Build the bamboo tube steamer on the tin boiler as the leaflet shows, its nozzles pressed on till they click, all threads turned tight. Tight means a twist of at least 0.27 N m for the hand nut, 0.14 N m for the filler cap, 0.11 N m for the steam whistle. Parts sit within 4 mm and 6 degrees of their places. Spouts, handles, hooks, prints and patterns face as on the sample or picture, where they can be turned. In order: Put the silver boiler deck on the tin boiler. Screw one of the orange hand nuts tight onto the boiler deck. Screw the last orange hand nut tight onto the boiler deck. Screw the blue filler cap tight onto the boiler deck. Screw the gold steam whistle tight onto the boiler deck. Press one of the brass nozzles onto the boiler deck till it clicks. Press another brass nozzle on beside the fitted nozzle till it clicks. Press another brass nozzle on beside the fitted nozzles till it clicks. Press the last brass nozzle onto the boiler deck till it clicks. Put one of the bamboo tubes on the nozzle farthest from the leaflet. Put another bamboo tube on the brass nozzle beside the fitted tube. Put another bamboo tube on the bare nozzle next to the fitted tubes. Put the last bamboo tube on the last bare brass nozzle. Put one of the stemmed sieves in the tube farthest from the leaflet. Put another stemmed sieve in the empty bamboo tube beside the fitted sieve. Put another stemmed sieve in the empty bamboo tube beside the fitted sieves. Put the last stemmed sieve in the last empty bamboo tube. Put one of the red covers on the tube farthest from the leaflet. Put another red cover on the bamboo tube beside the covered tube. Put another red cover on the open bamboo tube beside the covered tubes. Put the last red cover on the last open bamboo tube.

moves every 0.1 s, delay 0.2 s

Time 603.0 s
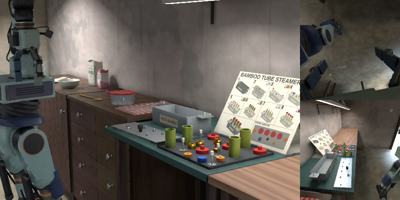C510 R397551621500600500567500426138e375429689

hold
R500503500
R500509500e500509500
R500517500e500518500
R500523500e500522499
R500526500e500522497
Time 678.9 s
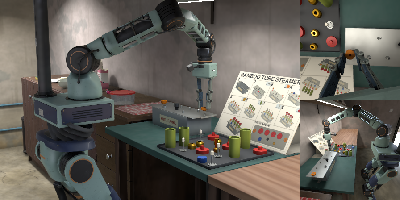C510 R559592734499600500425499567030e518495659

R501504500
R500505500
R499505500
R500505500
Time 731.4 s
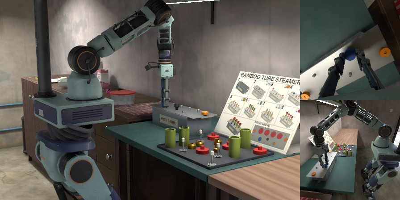C510 R516597781499600500486500599034e507490701

R500500500500518500500
R500500500500518500500
R500500500500520500500
R500500500500533500500e494495505
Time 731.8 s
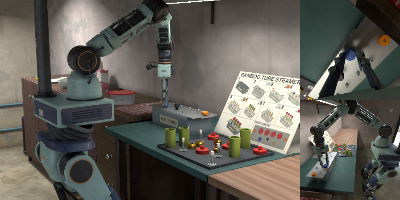C510 R516597781499600500516500599034e505488702

R500500501500547500500
R500500501500553500500
R500500501500552500500
R500500501499540500500
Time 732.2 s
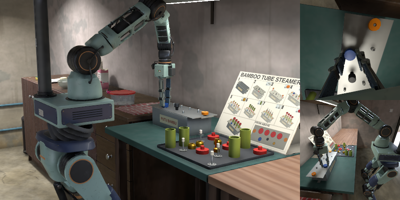C510 R516597781499600500567500574034e502485704

R500500501499526500500e495497504
R500500501500519500500
R500500500500518500500
R500500501500518500500
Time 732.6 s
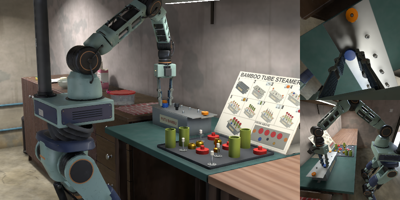C510 R516597781499600500596501529034e497482707

R500500501500520500500
R500500501500533500500
R500500501500544500500
R500500501500539500500
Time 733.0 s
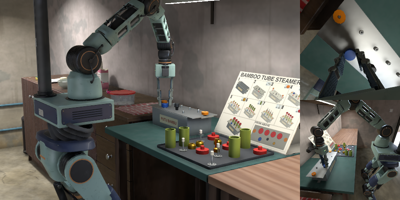C510 R516597781499600500600501497034e495481708

R500500501500526500500
R500500501500520500500e497498502
R500500501500518500500
R500500501500517500500
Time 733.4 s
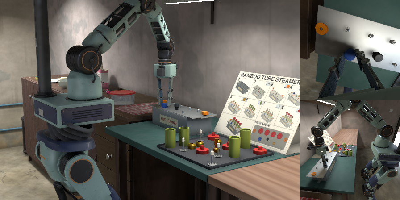C510 R516597781499600500586501448034e491479711

R500500501500520500500
R500500501500533500500
R500500500500547500500
R500500500500553500500
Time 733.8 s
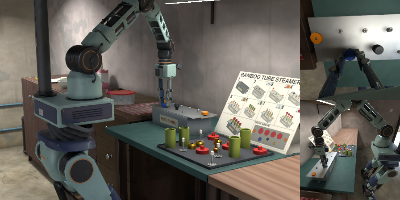C510 R516597781499600500565501424034e490478712

R500500500500553500500
R500500501499539500500e492499506
R500500501499526500500
R500500500500519500500
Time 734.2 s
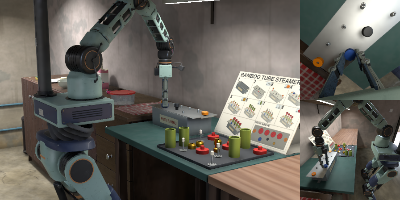C510 R516597781499600500495500400034e484476716

R500500500500518500500
R500500500500517500500
R500500500500520500500
R500500500499533500500
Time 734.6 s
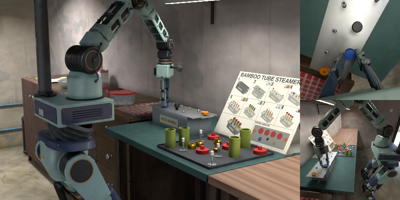C510 R516597781499600500465500406034e482476717

R500500500499548500500
R500500500499553500500
R500500500499552500500
R500500500499540500500
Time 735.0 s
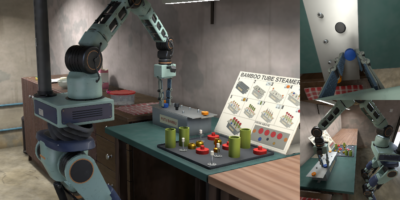C510 R516597781499600500420500441034e477475720

R500500500499525500500
R500500500500519500500
R500500500500518500500
R500500500500517500500
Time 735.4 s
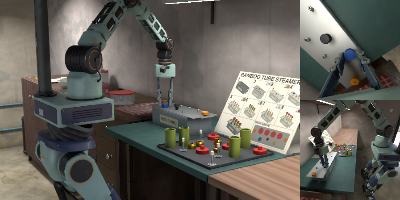C510 R516597781500600500400500490034e473475724

R500500500500520500500e498501501
R500500500500530500500
R500500500500536500500
R500500500500524500500
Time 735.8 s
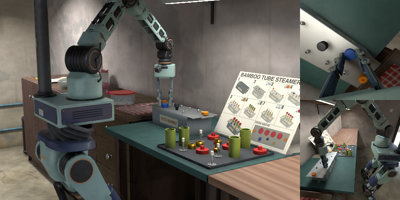C510 R516597781500600500402500521034e471476725

R500500500500509500500e495502505
hold
hold
R500500500500479500510
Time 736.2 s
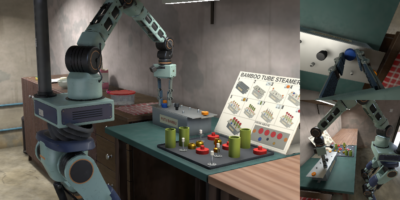C510 R516597781500600500413500549034e468476727

R500500500500458500509
R500500500500450500500
R500500500500447500500
R500500500500445501500
